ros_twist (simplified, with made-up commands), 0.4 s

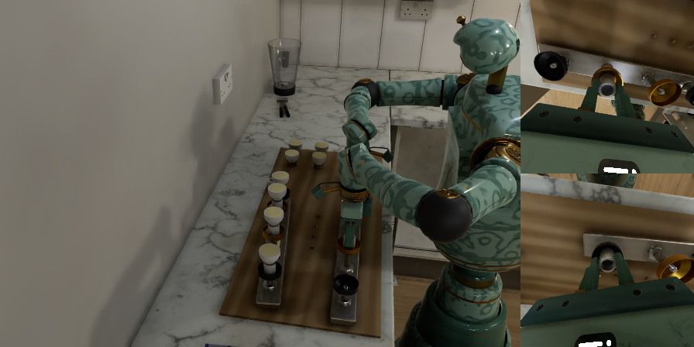R 376 38 1014, 0 0 -100, -33 94 0, 28. L 375 269 1041, 0 0 -100, -1 -100 0, 28. Base. Camera 373 1304 1821, 18 -84 -51, -98 -20 -1

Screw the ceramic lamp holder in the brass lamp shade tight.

right_twist: {linear: {x: -0.002, y: 0.001, z: 0.002}, angular: {x: 0.00, y: 0.00, z: -1.97}}
right_gripper: {position: 0.025}
left_twist: {linear: {x: 0.001, y: 0.000, z: -0.002}, angular: {x: -0.01, y: 0.00, z: -1.71}}
left_gripper: {position: 0.025}
cmd_vel: {linear: {x: 0.000, y: 0.000}, angular: {z: 0.000}}
